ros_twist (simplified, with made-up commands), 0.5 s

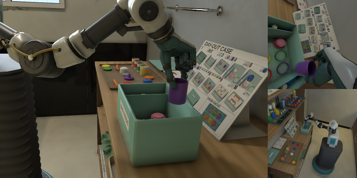R 635 -489 993, 20 -28 -94, 81 59 0, 29, tips 15 16 124, 16 74 125, 7 46 63, -10 43 56, -22 42 51. Base. Camera 354 -1047 1186, 25 91 -34, 97 -25 4

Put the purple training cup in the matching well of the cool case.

twist: {linear: {x: -0.003, y: 0.005, z: -0.142}, angular: {x: 0.01, y: 0.02, z: 0.02}}
gripper: {position: 0.013}
thumb: {thumb_x: 0.000, thumb_y: 0.000, thumb_z: 0.000}
index: {index_x: 0.000, index_y: 0.000, index_z: 0.000}
middle: {middle_x: 0.000, middle_y: 0.000, middle_z: 0.000}
ring: {ring_x: 0.000, ring_y: 0.000, ring_z: 0.000}
little: {little_x: 0.000, little_y: 0.000, little_z: 0.000}
cmd_vel: {linear: {x: 0.000, y: 0.000}, angular: {z: 0.002}}
